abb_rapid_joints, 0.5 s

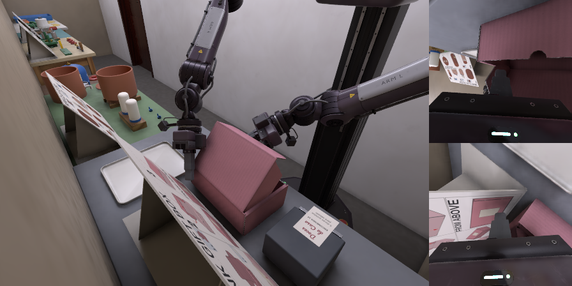R joints 64 13 -119 39 -9 15 10, 656 -61 72, 39 48 -78, -70 -40 -60, 0. L joints 46 24 -112 82 30 -29 65, 496 -45 109, 72 -48 -50, 56 83 0, 0. Torso joints 923. Base. Camera 877 341 510, -50 -64 -59, -78 62 -2
T_ROB_R: MoveAbsJ [63.6,12.5,-119.3,39.1,-8.8,14.8,10.2], vmax, fine, tool0;
T_ROB_R: g_MoveTo 0.0;
T_ROB_L: MoveAbsJ [45.6,24.2,-112.1,81.9,30.2,-29.0,65.4], vmax, fine, tool0;
T_ROB_L: g_MoveTo 0.0;
Set_torso [923.4];
Set_base [0.0,0.0,0.0];

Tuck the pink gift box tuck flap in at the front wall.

T_ROB_R: MoveAbsJ [63.4,12.5,-119.3,39.1,-8.7,14.7,10.1], vmax, fine, tool0;
T_ROB_L: MoveAbsJ [45.7,26.9,-115.0,90.5,35.3,-33.6,60.8], vmax, fine, tool0;
Set_base [0.0,-0.1,0.0];
